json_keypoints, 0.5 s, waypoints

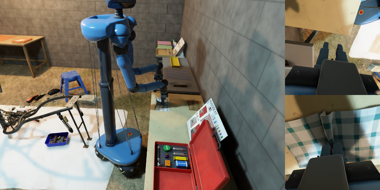R 445 3 14, 1 0 -100, 2 -100 0, 10. L 390 240 92, 0 0 -100, -100 2 0, 22. Base. Camera 349 -1481 980, -6 86 -51, 100 9 2
{"right": {"points": [443.6, 2.4, 134.3, 444.3, 18.1, 14.4, 444.7, -12.2, 14.2]}, "left": {"points": [390.4, 240.8, 212.1, 369.0, 240.8, 92.2, 411.1, 239.8, 92.1]}, "base": [0.0, 0.0, 0.000]}

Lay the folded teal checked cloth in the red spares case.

{"right": {"points": [443.9, 1.5, 130.8, 443.6, 14.4, 10.8, 443.8, -10.9, 10.8]}, "left": {"points": [390.9, 240.7, 212.0, 369.4, 240.7, 92.1, 411.5, 239.7, 91.9]}, "base": [-0.1, 0.0, 0.001]}
